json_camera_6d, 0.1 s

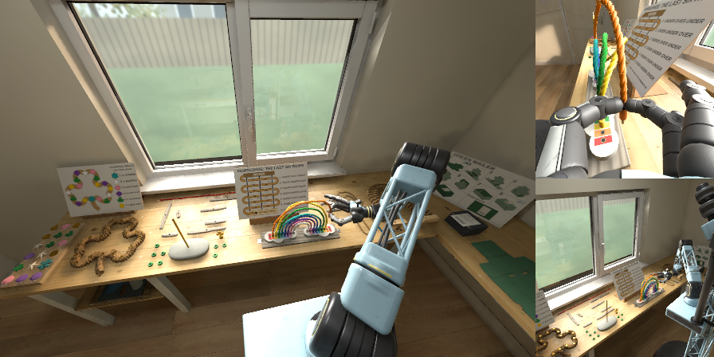R 338 189 981, -97 7 24, 13 -67 73, 0, tips 0 -15 158, 30 98 175, 0 9 160, -30 97 176. Base. Camera 906, 0 -76 -65
{"arm": {"position": [0.338, 0.189, 0.981], "rotation": [-0.207, -0.740, -0.640, 0.132, -0.669, 0.732], "gripper": 0.000, "thumb": [0.000, -0.015, 0.158], "index": [0.030, 0.098, 0.175], "middle": [0.000, 0.009, 0.160], "ring": [-0.030, 0.097, 0.176]}, "base": [0.000, 0.000, 0.000]}

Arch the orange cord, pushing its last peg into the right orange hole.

{"arm": {"position": [0.335, 0.224, 0.971], "rotation": [-0.060, -0.767, -0.639, 0.204, -0.636, 0.744], "gripper": 0.000, "thumb": [0.000, 0.002, 0.148], "index": [0.030, 0.095, 0.176], "middle": [0.000, -0.017, 0.142], "ring": [-0.030, 0.094, 0.177]}, "base": [0.000, 0.000, 0.000]}
